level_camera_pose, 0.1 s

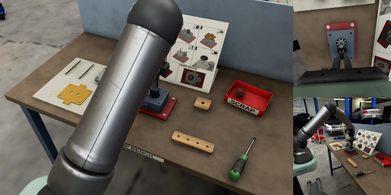R 23 633 705, -2 100 1, 42 0 91, 11. Camera 741, -1 70 71, 100 1 0
R506658426498600501542500591011

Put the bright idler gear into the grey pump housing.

R506659426493600503542500591000
